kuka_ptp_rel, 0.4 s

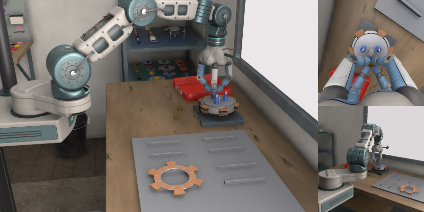R joints 35 -54 49 57 0 75 -146, 675 67 109, 0 0 -100, -97 26 0, 13, tips 0 -16 157, 16 0 157, 0 16 157, -16 0 156. Torso joints 533. Base. Camera 355 -1121 582, 9 91 -41, 99 -11 -2

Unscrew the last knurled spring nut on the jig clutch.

PTP_REL {A1 0.06, A2 -0.40, A3 -0.40, A4 0.45, A5 1.16, A6 -0.34, A7 1.47}
GRIP(0.0)
SET_thumb({thumb_x 0.0, thumb_y -9.1, thumb_z 4.6})
SET_index({index_x 10.6, index_y -1.0, index_z 6.0})
SET_middle({middle_x -1.0, middle_y 13.4, middle_z 6.3})
SET_ring({ring_x -11.6, ring_y 0.0, ring_z 6.1})
